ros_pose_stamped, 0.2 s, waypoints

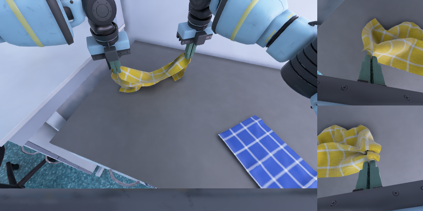R 676 -118 934, 11 4 -99, 33 -94 0, 2. L 590 147 936, 11 4 -99, 31 -95 0, 2. Base. Head 0 54. Camera 199 0 1265, 58 0 -81, 0 -100 0
right_pose: {position: {x: 0.6762, y: -0.1180, z: 0.9343}, orientation: {x: -0.984, y: -0.167, z: -0.058, w: 0.009}}
right_gripper: {position: 0.0024}
left_pose: {position: {x: 0.5904, y: 0.1465, z: 0.9365}, orientation: {x: -0.986, y: -0.155, z: -0.060, w: 0.011}}
left_gripper: {position: 0.0025}
base: {forward: 0.0000, left: 0.0000, turn_left: 0.000}
head: {pan: -0.001, tilt: 0.951}

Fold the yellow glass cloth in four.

right_pose: {position: {x: 0.6763, y: -0.1189, z: 0.9593}, orientation: {x: -0.989, y: -0.141, z: -0.054, w: 0.008}}
right_gripper: {position: 0.0000}
left_pose: {position: {x: 0.5975, y: 0.1586, z: 0.9615}, orientation: {x: -0.989, y: -0.134, z: -0.056, w: 0.011}}
left_gripper: {position: 0.0000}
